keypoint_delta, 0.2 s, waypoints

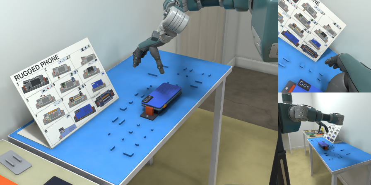R 14 612 1240, 0 100 0, -83 0 56, 96, tips 16 -12 123, 21 105 125, 4 106 125, -13 107 122, -28 102 104. Base. Camera 799, -2 50 86, 100 3 0

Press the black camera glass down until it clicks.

done
